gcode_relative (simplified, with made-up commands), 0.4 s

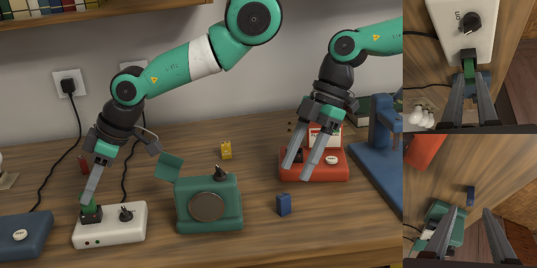R 1 6 93, -19 48 -86, -92 -38 0, 44. L 20 416 95, 2 53 -85, -100 4 0, 16. Base. Camera -668 203 522, 90 -3 -44, -9 -99 -12

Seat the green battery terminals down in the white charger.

T2 G91 G1 X0.0 Y0.3 Z-4.2 A0.0 B0.0 C0.0 S0.0
